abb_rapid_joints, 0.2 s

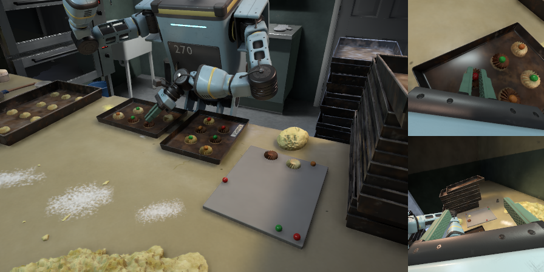R joints 93 35 -27 109 -80 59 -7, 470 -76 513, 27 96 -7, 96 -27 6, 110. L joints 86 30 -95 120 23 -58 -119, 448 -23 36, 54 -51 -67, -70 -71 -1, 14. Torso joints 463. Base. Camera 1247 623 546, -77 -38 -51, -44 90 -1
T_ROB_R: MoveAbsJ [92.8,34.7,-27.1,109.5,-80.1,58.6,-7.0], vmax, fine, tool0;
T_ROB_R: g_MoveTo 110.0;
T_ROB_L: MoveAbsJ [85.6,29.6,-94.8,120.1,22.9,-57.8,-119.1], vmax, fine, tool0;
T_ROB_L: g_MoveTo 14.3;
Set_torso [462.9];
Set_base [0.0,0.0,0.0];

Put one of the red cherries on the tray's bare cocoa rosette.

T_ROB_L: MoveAbsJ [85.4,29.7,-94.8,120.0,22.6,-57.6,-119.1], vmax, fine, tool0;
T_ROB_L: g_MoveTo 13.2;
